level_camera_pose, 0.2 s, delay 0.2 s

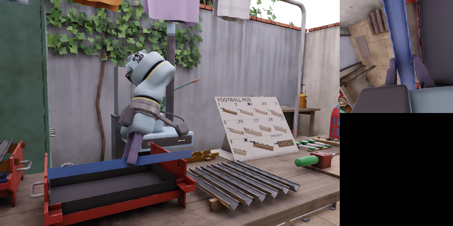R -73 137 437, -19 88 -43, -45 31 84, 31. Camera 295, 0 10 99, 100 -2 0
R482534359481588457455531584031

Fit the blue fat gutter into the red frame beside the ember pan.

R482541359481588457455530584000
